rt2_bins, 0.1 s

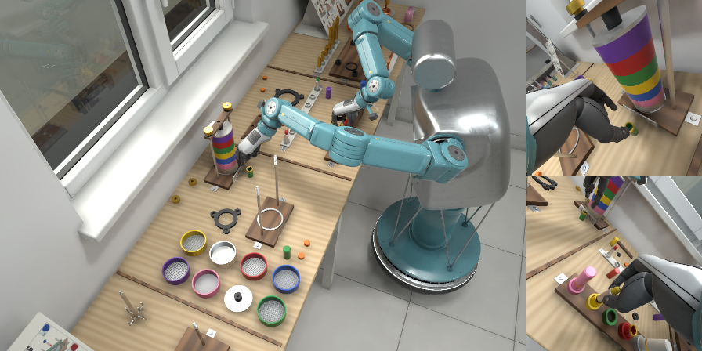R 440 -1 98, 2 0 -100, 98 -18 1, 3, tips 15 34 124, 16 59 125, 7 45 63. L 745 179 93, 13 -11 -99, -65 -76 0, 25, tips 15 -19 124, 15 -75 125, 6 -43 74. Base. Camera 467 1139 1177, 15 -63 -76, -98 -17 -5

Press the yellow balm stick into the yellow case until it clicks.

0 128 128 126 128 128 128 255 128 128 128 128 128 128 128 128 128 128 128 128 128 128 128 190 128 128 128 128 128 128 128 128 128 128 128 128
